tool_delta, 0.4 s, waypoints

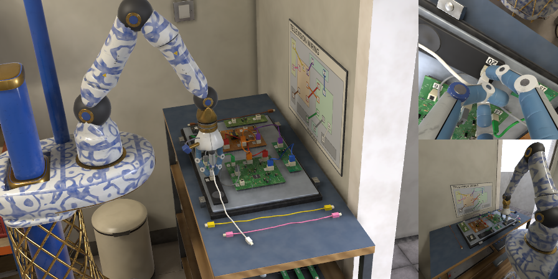R -57 988 1565, 1 100 -4, -19 4 98, 11, tips 0 18 122, 12 -2 148, -11 -2 147. Base. Camera 1053, -3 49 87, 100 6 0

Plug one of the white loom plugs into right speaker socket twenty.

R500500508500498494489t500499501i486501495m513502495 B500500500
